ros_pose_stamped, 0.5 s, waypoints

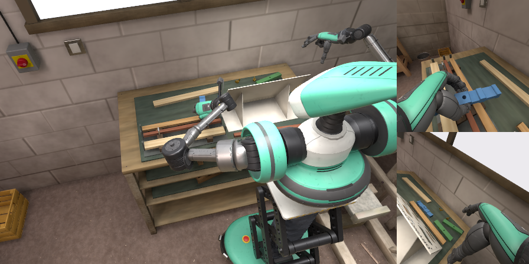R 538 -271 355, 16 27 -95, 89 38 26, 96, tips 15 -12 123, 24 105 124, 6 106 125, -10 40 66, -21 39 60. L 494 284 167, 56 -12 -82, -14 -99 5, 23, tips 14 -27 124, 24 -65 125, 6 -66 125, -10 -43 56, -22 -41 51. Base. Camera -464 491 1141, 64 -12 -76, -23 -97 -4
right_pose: {position: {x: 0.5380, y: -0.2706, z: 0.3554}, orientation: {x: -0.532, y: -0.831, z: -0.161, w: 0.007}}
right_gripper: {position: 0.0960}
right_thumb: {thumb_x: 0.0151, thumb_y: -0.0123, thumb_z: 0.1230}
right_index: {index_x: 0.0239, index_y: 0.1054, index_z: 0.1243}
right_middle: {middle_x: 0.0059, middle_y: 0.1063, middle_z: 0.1253}
right_ring: {ring_x: -0.0099, ring_y: 0.0401, ring_z: 0.0661}
right_little: {little_x: -0.0212, little_y: 0.0388, little_z: 0.0598}
left_pose: {position: {x: 0.4936, y: 0.2844, z: 0.1674}, orientation: {x: 0.952, y: -0.059, z: 0.299, w: 0.043}}
left_gripper: {position: 0.0234}
left_thumb: {thumb_x: 0.0143, thumb_y: -0.0267, thumb_z: 0.1242}
left_index: {index_x: 0.0244, index_y: -0.0648, index_z: 0.1255}
left_middle: {middle_x: 0.0063, middle_y: -0.0655, middle_z: 0.1252}
left_ring: {ring_x: -0.0101, ring_y: -0.0426, ring_z: 0.0556}
left_little: {little_x: -0.0218, little_y: -0.0415, little_z: 0.0508}
base: {forward: 0.0000, left: 0.0000, turn_left: 0.000}

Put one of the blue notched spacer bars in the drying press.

right_pose: {position: {x: 0.5464, y: -0.2698, z: 0.3513}, orientation: {x: -0.533, y: -0.831, z: -0.158, w: 0.010}}
right_thumb: {thumb_x: 0.0149, thumb_y: -0.0120, thumb_z: 0.1231}
right_index: {index_x: 0.0231, index_y: 0.1056, index_z: 0.1243}
right_ring: {ring_x: -0.0100, ring_y: 0.0402, ring_z: 0.0658}
right_little: {little_x: -0.0214, little_y: 0.0393, little_z: 0.0600}
left_pose: {position: {x: 0.5004, y: 0.2850, z: 0.1637}, orientation: {x: 0.952, y: -0.059, z: 0.296, w: 0.044}}
left_gripper: {position: 0.0086}
left_thumb: {thumb_x: 0.0183, thumb_y: -0.0557, thumb_z: 0.1142}
left_index: {index_x: 0.0220, index_y: -0.0499, index_z: 0.1205}
left_middle: {middle_x: 0.0056, middle_y: -0.0525, middle_z: 0.1202}
left_ring: {ring_x: -0.0104, ring_y: -0.0421, ring_z: 0.0558}
left_little: {little_x: -0.0214, little_y: -0.0414, little_z: 0.0509}
base: {forward: 0.0027, left: 0.0002, turn_left: 0.000}
